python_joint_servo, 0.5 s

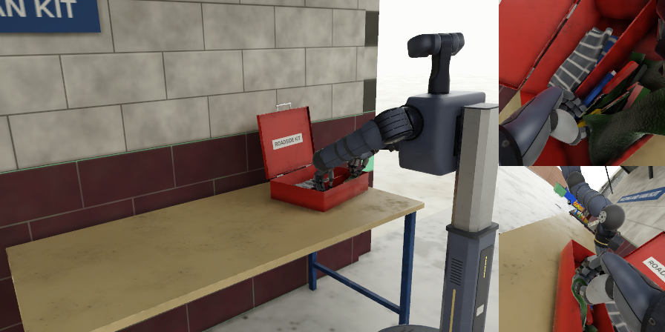R joints 37 38 -39 82 105 -68 -72, 529 -133 126, 3 39 -92, 6 92 39, 1, tips 15 42 122, 20 58 125, 4 57 125, -12 53 122, -28 55 109. L joints 59 10 -77 72 32 -78 61, 597 9 61, -16 10 -98, -99 0 16, 27, tips 15 -26 124, 21 -68 125, 4 -66 125, -13 -69 122, -28 -71 109. Torso joints 783. Base. Camera -775 1375 697, 80 -54 -25, -56 -82 -4
right.servo_j([0.644, 0.663, -0.685, 1.431, 1.834, -1.187, -1.253])
right.gripper.move(0.001)
right.move_thumb(0.015, 0.042, 0.122)
right.move_index(0.020, 0.058, 0.125)
right.move_middle(0.004, 0.057, 0.125)
right.move_ring(-0.012, 0.053, 0.122)
right.move_little(-0.028, 0.055, 0.109)
left.servo_j([1.033, 0.170, -1.346, 1.253, 0.564, -1.357, 1.065])
left.gripper.move(0.027)
left.move_thumb(0.015, -0.026, 0.124)
left.move_index(0.021, -0.068, 0.125)
left.move_middle(0.004, -0.066, 0.125)
left.move_ring(-0.013, -0.069, 0.122)
left.move_little(-0.028, -0.071, 0.109)
torso.move(0.783)
base.move(0.000, 0.000, 0.000)

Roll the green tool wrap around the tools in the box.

right.gripper.move(0.000)
right.move_thumb(0.017, 0.052, 0.119)
right.move_index(0.020, 0.050, 0.122)
right.move_middle(0.004, 0.053, 0.123)
right.move_ring(-0.012, 0.052, 0.122)
left.servo_j([1.017, 0.171, -1.351, 1.253, 0.552, -1.348, 1.073])
left.gripper.move(0.018)
left.move_thumb(0.015, -0.034, 0.123)
left.move_index(0.021, -0.065, 0.125)
left.move_middle(0.004, -0.065, 0.126)
left.move_ring(-0.013, -0.062, 0.122)
left.move_little(-0.028, -0.064, 0.109)
